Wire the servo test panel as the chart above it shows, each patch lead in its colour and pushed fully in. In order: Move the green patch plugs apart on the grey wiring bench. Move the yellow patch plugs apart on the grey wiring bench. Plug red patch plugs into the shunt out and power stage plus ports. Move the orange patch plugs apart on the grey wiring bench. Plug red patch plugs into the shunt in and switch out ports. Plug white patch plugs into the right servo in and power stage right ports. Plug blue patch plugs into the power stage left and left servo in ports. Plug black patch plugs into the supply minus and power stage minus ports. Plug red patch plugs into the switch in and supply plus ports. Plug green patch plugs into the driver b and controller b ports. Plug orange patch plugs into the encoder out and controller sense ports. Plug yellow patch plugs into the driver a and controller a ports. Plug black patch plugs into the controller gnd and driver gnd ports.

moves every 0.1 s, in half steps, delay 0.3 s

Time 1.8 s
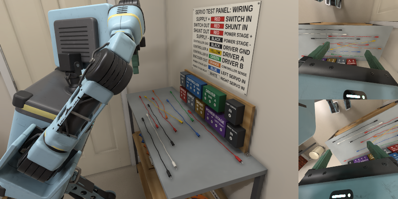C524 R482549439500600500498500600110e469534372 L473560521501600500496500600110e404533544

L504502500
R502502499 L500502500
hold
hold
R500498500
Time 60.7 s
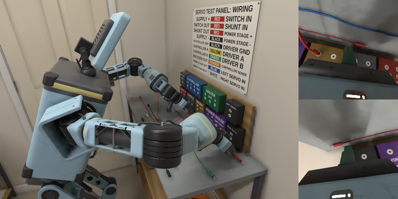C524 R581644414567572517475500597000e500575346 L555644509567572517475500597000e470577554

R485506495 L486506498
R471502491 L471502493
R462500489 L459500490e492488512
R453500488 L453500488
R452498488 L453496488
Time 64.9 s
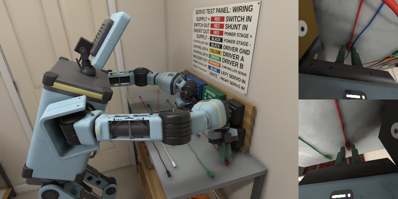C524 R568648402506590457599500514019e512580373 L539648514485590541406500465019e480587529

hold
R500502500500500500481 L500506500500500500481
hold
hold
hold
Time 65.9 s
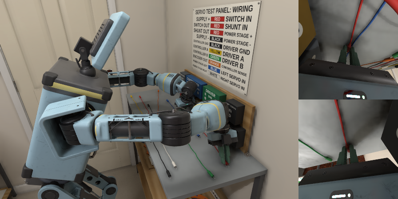C524 R568649402506590457599500514011e512581373 L538648514485590541406500465011e480588529

R484442506 L488440486
R464438502 L470436481e494450519
R443442496 L453442476e488432528
R420456487 L429456471e484428533
R403468482 L408466466499500502500e477424537
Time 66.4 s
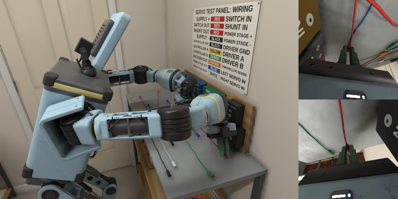C524 R564637403507590457599499515011e510574370 L535637511485590541406501465011e479581532

R394474479499500502500 L396474465
R390476478e482494463 L393476466e477448529
R394478483499498502500e468468453 L400478470499502504500e479458523
R406478493502494501500e471462464 L412476474499506502500e480464517
R432478517502484501500 L438478492499516502500e481466515
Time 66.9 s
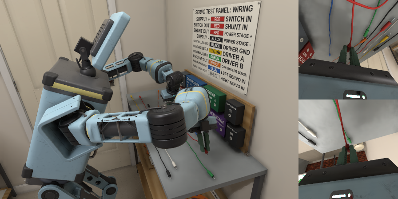C524 R542629399507590457599499515011e505568357 L515629504486590541406501466011e475566539

R467472549502472499500 L474470511500528500500e475452513
R499474581504458499500 L509474532499540502500e477470522
R524472603505450497500 L534472546500550500500e476482532
R533476612506446495500 L545476553500554500500e477492537
R533480614507446496500 L547478554501554498500
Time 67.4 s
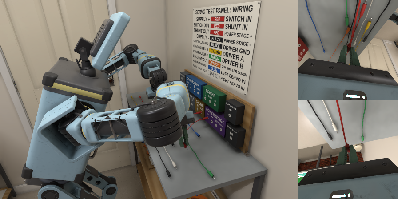C524 R525622405515590460595498531011e500561351 L499622502492590543402501481011e469555545

R532488616509444497500 L547486552501554498500
R532496616507444496500 L547494552501554498500
R534502618508444494500 L547500552501556498500
R532506618508444494500 L547504552501556498500
R530510615508444494500 L548510550501554498500
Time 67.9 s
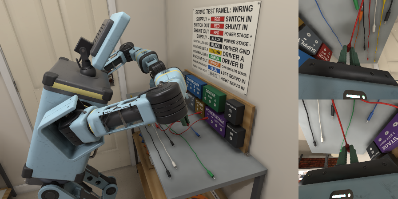C524 R533617435533592478569493572011e506557369 L511616516513590542404500530011e462552555

R530516615507444496500 L546514549501554496500
R530526615507446496500 L546522549501556498500
R528532615507446496500 L546530549501556498500
R528536610510446495500 L545536547501552498500
R529540607510450495500 L543536546501550498500
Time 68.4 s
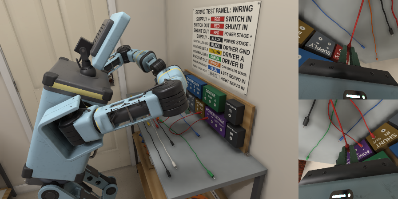C524 R542620469542591505519485597011e511564390 L525620530533590528435500576011e453560570

R530542588507458496500 L541538539501542498500
R529542569505468497500 L539540530501532498500
R528538540502482499500 L532536518501518498500
R523530519 L524528509501508498500
R515518506 L513516504
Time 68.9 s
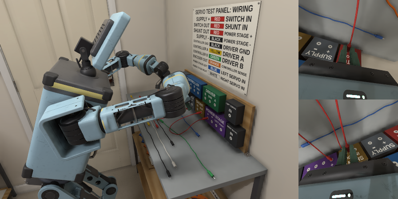C524 R549629493539589526481480596011e512573402 L535629541541590513469500595011e449567576

R508510502501500498500 L508508502
R504504499
hold
hold
hold
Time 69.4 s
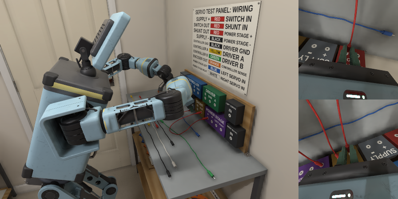C524 R553635497538588529475480595011e511578407 L540635543543590511475500597011e451572576

R502500501 L502500501
R505502504 L503502503499502502500
R507502504 L506504502
R509502505 L508504502499502502500
R511502505 L508504502
R511502505 L510502503499500502500
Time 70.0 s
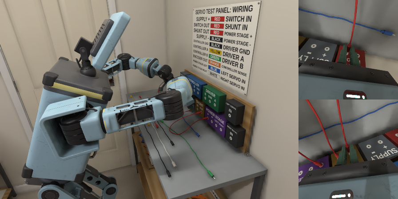C524 R554635497538588529475480595011e511578408 L540635543542590510475500597011e451572576

R512500503 L512500503
R512500503 L512500502
R512500502 L512500503
R514500502 L513498504
R518500503 L515500505
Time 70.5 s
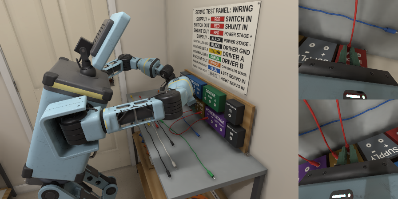C524 R556636499538588529475480595011e511579410 L543636544541591510476501597011e453573574

R518500503 L517500505
R520500504 L517500505
R524500505 L521500506
R527500506 L523500507501500496500
L521500506
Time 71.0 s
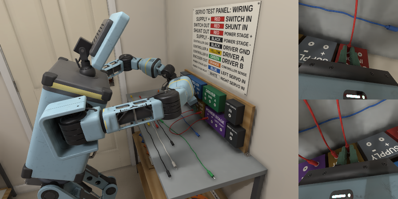C524 R558636499537589528475480595011e510580412 L545636544540591510476500597011e455573572

L515500505
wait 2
R512500502 L510500503
R504500499503500497510 L504500501501500496510
R504500499503500497509 L504500501501500496509
R504500499
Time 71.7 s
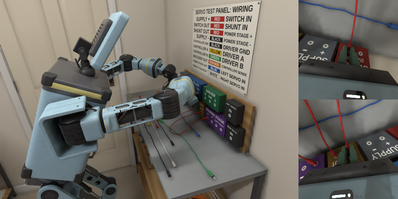C524 R559636499536589528475480595011e510581413 L546636544539591510476500597011e456574572

hold
L499500502
hold
L500500500
hold
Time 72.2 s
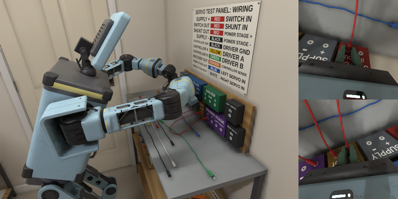C524 R559636499537588529475479595013e511580412 L546635544541591510476500597020e455573573

L498498499
R497494497 L496492499
R490486493500502500500 L490486497
R481478480498506499500 L479480492500494500500
R473476465498512501500 L468476488500486500500e488476507
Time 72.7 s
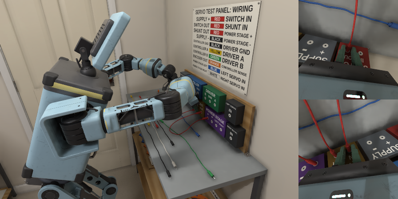C524 R559636499538588529475479595020e511580411 L546635544541591510476500597020e454573573

R468482440497524503500 L456480481500476500500e490472505
R461490420494536505500 L447488474499464502500
R460498405493544504500 L442498470499456502500
R455506397493550504500 L437504467499452502500
R456506395493552504500 L437504467499450502500
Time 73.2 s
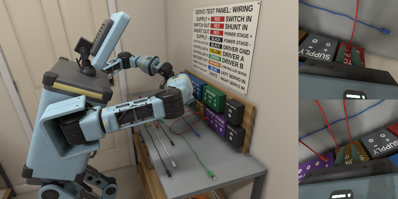C524 R554631491540588524485480597020e512575404 L539630542540590515466500594020e452569574

R455506393492552506500e497478447 L435506466499448502500
R455506393492552506500 L435508466499448502500e516486480
R454508395493552504500 L435508466499448502500
R452508394493554504500 L435506466501448502500
R452510394492552506500 L435510466501448502500
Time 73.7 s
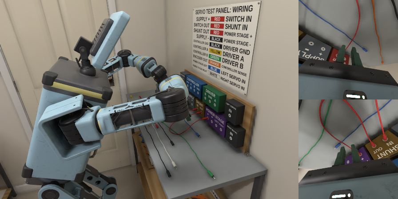C524 R541631462542591498533486593020e512568386 L521631533529590532426500567020e454565571

R451510392492552506500 L434512464499448502500
R452510394492552506500 L434512464499448502500
R451510398492552506500e485500444 L436512464499448502500e519500477
R451512400492552506500e484502441 L436512464499450502500
R453512405493548504500e482508440 L439512465500452500500
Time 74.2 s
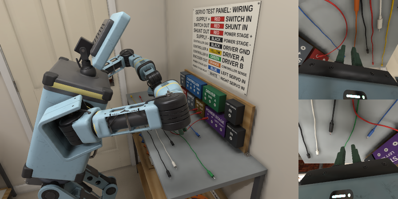C524 R529633436534591477570492571020e510568373 L505633525513590542404500530020e459564566

R459510415494542505500e482510442 L445510469500458500500
R468510438494532505500e485508458 L459508477499468502500
R480504461495522503500 L475504486499480502500
R491502483498510501500 L490504493499490502500
hold
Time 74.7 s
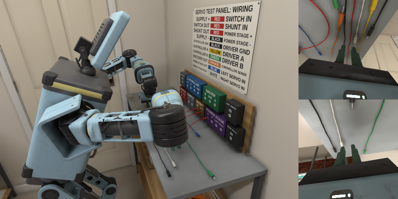C524 R517636411516590461594498535020e505569357 L488636516494590543401501486020e463565561

L500500500
hold
R500502500
R499510498 L499508502
R498520493500502500500 L498520506500498500500
R498534491 L497536512500494500500
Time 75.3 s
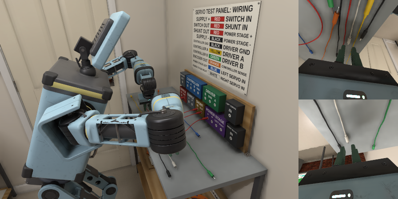C524 R514637406511590458597500525020e504570354 L485636514490590543403500477020e464565560

R498542491500504500500 L496544513500494500500
R498542491 L497542510500496500500
R502534494 L498536506
R501524498 L499524502
R500514500 L498514501
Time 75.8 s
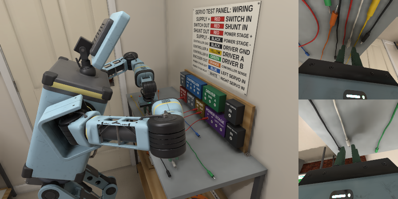C524 R514645404510590457597500523020e504575353 L484644516488590542404500474020e464570561

L500506500
R500502500 L500504500
hold
R500502500500500500481 L500504500500500500480
hold
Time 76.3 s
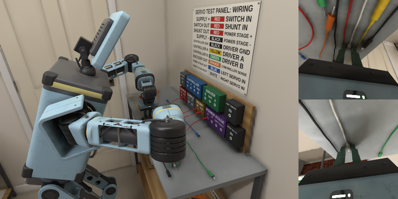C524 R514649403510590457597500523019e504576353 L484648516488590542404500473020e465572561

hold
hold
hold
hold
R499492502 L497494497
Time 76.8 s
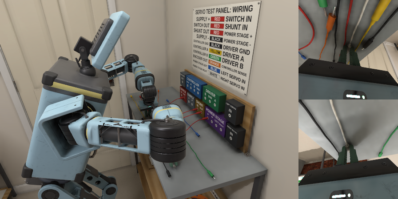C524 R514649403510590457597500523010e504577353 L484648516489590542404501473010e465572561

R499478504 L497480495
R496456505e497474497 L498456491
R496440507500496500500e496464499 L503440484498502499500e497464495
R505432510502488501500e492462498 L516432474497510495500e500474494
R521432513502480499500 L535432460495520490500
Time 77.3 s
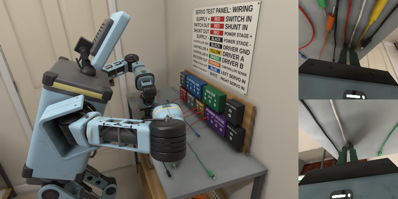C524 R513646404510590457597500523010e504574353 L484645516488590542404500473010e464570561

R538444513503470497500 L553444447492530485500e510458465
R552448515505460497500 L571448438491538481500e512454460
R559450513505454497500 L579450430490542478500e513470462
R562454516506454495500 L582454428488544478500e514486469
R561464518506452495500 L584462427486544477500e512492472
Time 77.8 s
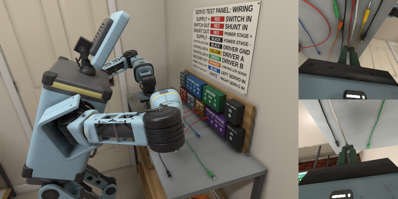C524 R517630407517590461593498537011e502567352 L491630507500592539401506486010e465563557

R561472518507452496500 L584470427486544477500e514500473
R560482516507452496500 L583480424487546475500e516508474
R560490516506452495500 L584488423487546475500e515512477
R558496517506454495500 L584496423487546475500
R557498519507454496500 L584498421487546475500
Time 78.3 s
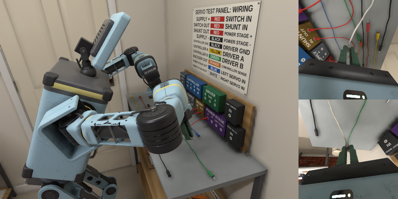C524 R533619411533592477569493572011e499564348 L512619488530592523406525524010e469559548

R557504519507454496500e494510486 L584504423487546475500
R558514517506452495500 L582516422487546475500
R555524518506452495500 L579526423486544477500
R555534518507452496500 L579536423486546477500
R555538518507454496500 L577540425487544475500
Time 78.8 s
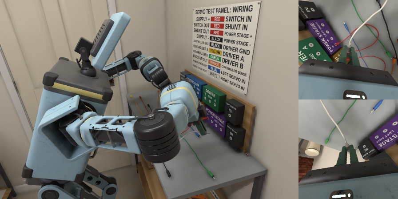C524 R551619416542591501527486595011e497568344 L537618465555583491434549557010e475567539

R554538516506456495500 L572542432486540477500
R547540516506464495500 L564542446489534482500
R542540514505474497500 L555542464492526485500
R534538512502484499500 L543540481495514490500
R525530507 L529534494497506497500
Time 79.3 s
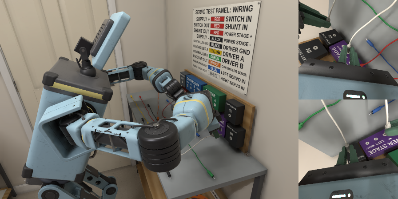C524 R564627420540589522489481598011e499574344 L555626446559571461468565569010e479580532

R515518505500498500500 L516522501
R508508502 L508510502
hold
hold
hold
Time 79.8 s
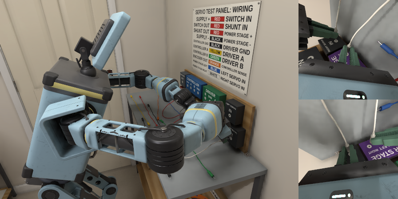C524 R573636423537588529475479595011e502579348 L565635441558565450482569570010e481590524

hold
L502500501
R504500501 L506500502500502500500
R508500502 L508500502499504502500
R508500502 L508502502499506502500
R508500502 L508502500499504502500
R510498503 L510502501
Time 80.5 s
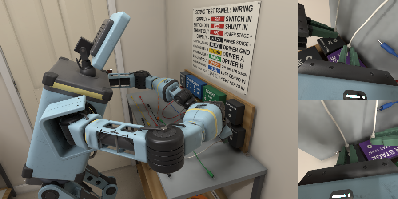C524 R573636423537588529476479595011e502579349 L566635441558565450482569570010e481590524

R512498503 L512500503
R512500503 L512500503
R512500503e502492507 L512500503
R514500502501500498500 L513500506500500500500
R516500503 L517500507
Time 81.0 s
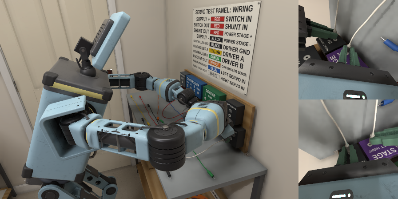C524 R576636424537588529475479595011e503580351 L569636442555566448483569570010e481592521

R518500503 L519500506
R518500503 L519500506
R522500504 L521500506
R525500505 L525500507
R524500505 L524502509
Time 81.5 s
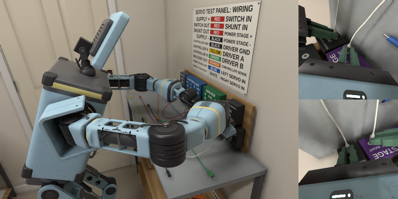C524 R577636424537588529475479595011e504579353 L570636442554566448483569570010e481593519

L519500508
L517500507
R520500504
hold
hold
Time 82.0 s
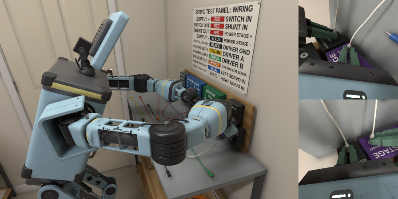C524 R579636424536589529475479595011e505579354 L572636442553566447483569570010e481594517

R512500501 L511500505
R504500501501502496510 L505500504499496496510
R504500501501502496509 L503500503
R502502501 L503500503501498498500
hold
R500500500 L500498500
R497494497 L494494505
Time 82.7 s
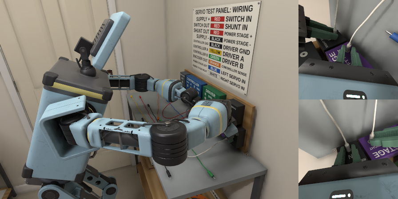C524 R579635424537588529476479595020e505579353 L572636443555565448483570570020e481593519

R493486496 L488490511
R485480495500504500500 L477484522501496502500
R476476497498510501500 L466482538503490505500
R469480505498520501500 L459486561505482510500e488452569
R464488514498528501500 L453494580508474515500
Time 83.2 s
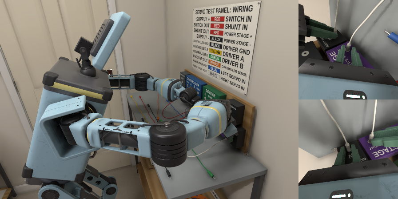C524 R578634424538588529476479595020e504579352 L571635444555566448483569570020e481592521

R465496521495536503500 L450500592509468517500
R465502525494540505500 L448504599511464520500
R465504527494540505500 L446506603513462520500
R465504527494542505500e516478544 L448506605513460520500
R467504528494542505500 L450506606513460520500
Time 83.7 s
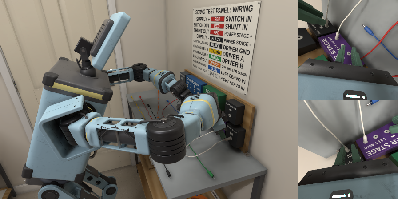C524 R569630427542589516500482598020e504574354 L558632464557575466460562568020e476579542

R471504529495540503500 L454506607513460520500
R474508530495542503500 L455510610512460522500
R476508531494542505500 L457508610512460522500e475478534
R478508531494542505500 L457506610513460520500e477476529
R478506531494542505500 L459506611513458520500
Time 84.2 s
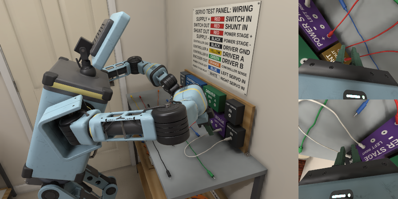C524 R561631433542591498534486593020e508570364 L546633489552585492431547555020e470573553

R480506532493540502500 L461506609513460520500
R482508532495540503500 L463506610512460522500
R485508535495542503500 L464504613512460522500
R489508536494542505500 L468506614513460520500
R491510537494540505500 L471506610513460520500e487498515
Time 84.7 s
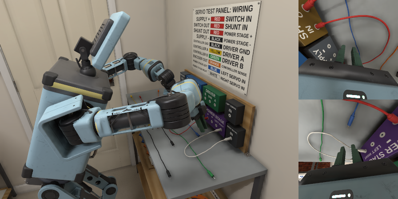C524 R555633442534591478567492574020e512570382 L535635519534592519408528529020e463569562

R492510535495540503500 L472506609513460520500e491496508
R492510533495536503500 L474504601511464518500
R493506531495532503500 L478502589512468516500
R493506523498524501500 L483504566509476513500
R498504514498516499500 L491502539506484508500
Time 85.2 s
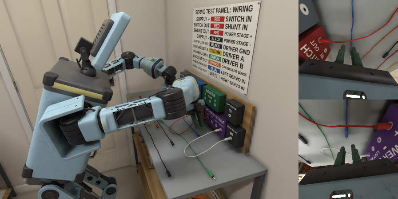C524 R552636452518591462592498540020e511574405 L526636551503592538401507491020e458568568

L495500517
R499500502500502500500
hold
hold
R501510496 L499508502
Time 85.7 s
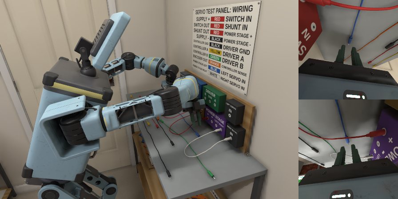C524 R551637457511590458597500525020e510577412 L523636564489590542403500475020e459570568

R502520492 L496520505
R501536490 L493536510
R502544488500502500500 L492544512
R501544490 L495544511
R502534494 L496536505
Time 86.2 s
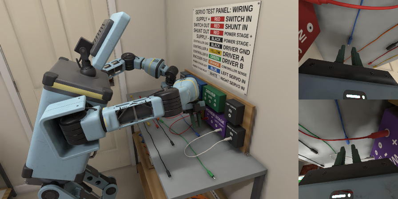C524 R551639456511590458597500524020e510578411 L522639565489590543403500475020e458571568

R501524498 L498524501
R500514500 L500512500
hold
L500502500
R500504500499500502481 L500502500500500500480
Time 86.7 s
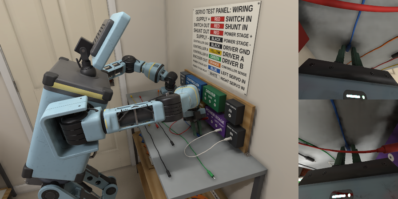C524 R551649454511590457597500524020e511583410 L521648566489590543403500475020e458576570

hold
R498504499500500500500
hold
hold
hold
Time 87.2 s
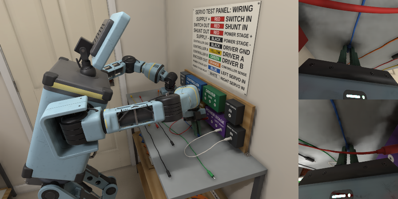C524 R551649454510590457597500523010e511583411 L521649566489590543403500475010e458576570

R498492501 L500488500
R495480503 L499476496
R492456506 L497456491
R486442506 L489442486
R472438504 L472436481
R455444497e501456477 L451444477e469460520
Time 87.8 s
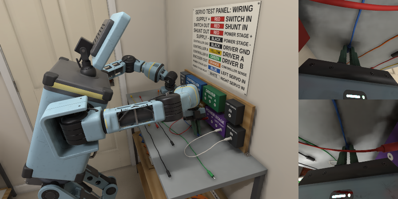C524 R551646454510590457597500524010e511580410 L521646566489590543403500475010e457574570

R436456491e498446470 L429456473
R421470485e497446468 L412466467
R413476483e492444471 L401474467499500502500e469490520
R411478482e491450472 L400474466e447484532
R412480480e493464475 L411476463498504499500e450484529
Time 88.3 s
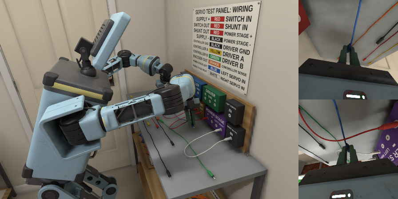C524 R539632454511590458597499524010e511568404 L509631560490590543403501476010e448565576

R416480481499500502500 L431476457497510497500e466484515
R431478479499494502500 L472478446495518494500
R454474474499488502500 L513474435492528491500
R491468468499480502500e492472464 L549474425491538487500
R521462465499470502500e484456456 L570474419491544483500
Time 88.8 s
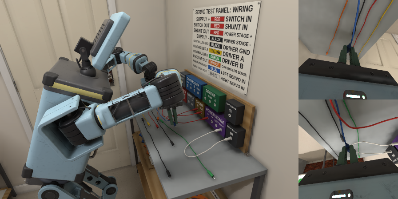C524 R516626449511590458597500525010e509558397 L487624550494590542402503481010e438561581

R545458461500462500500e482458447 L578476415491546483500
R558456459500458500500e487476440 L578480415489544482500
R564458459500456500500e488486436 L579488411489544482500
R565462463500456500500 L577496408491542483500
R562464468501456498500 L574500407491542483500
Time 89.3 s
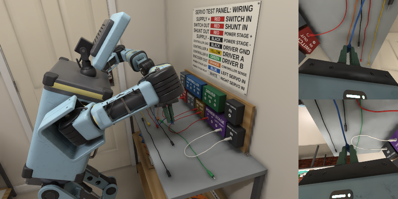C524 R519616440521590462587500549010e505550384 L502618529520593532403515517010e448557573

R560470474501456498500 L571502408490540485500e541508462
R557476477499454498500 L571504408490540485500
R558478480500454500500 L572506405491540483500
R556480481500456500500e496522457 L568512405492538483500
R555482485500456500500e495520461 L567514407492536485500
